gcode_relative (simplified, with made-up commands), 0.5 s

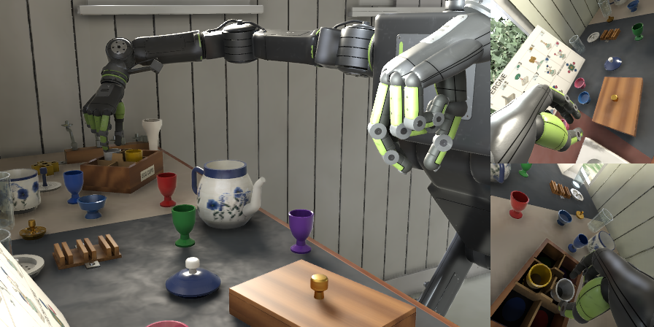R 450 -608 91, -2 -2 -100, 80 60 -2, 27, tips 15 17 125, 15 74 125, 6 45 63, -10 42 56, -22 41 51. L 524 275 232, 0 0 -100, -76 65 0, 13, tips 15 -33 125, 24 -60 125, 6 -61 126, -10 -40 66, -21 -39 60. Base. Camera 982 597 363, -59 -77 -25, -79 61 -1

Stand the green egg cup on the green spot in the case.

T1 G91 G1 X10.2 Y60.0 Z63.9 A-0.1 B-0.2 C-11.3 S27.6
T1 M100 (index) 0.0 1.4 0.0
T1 M100 (middle) 0.0 -1.1 9.8
T1 M100 (ring) 0.3 -2.0 8.0
T1 M100 (little) 0.6 -2.0 5.0
T2 G91 G1 X0.0 Y0.0 Z0.0 A0.0 B0.0 C0.0 S13.0
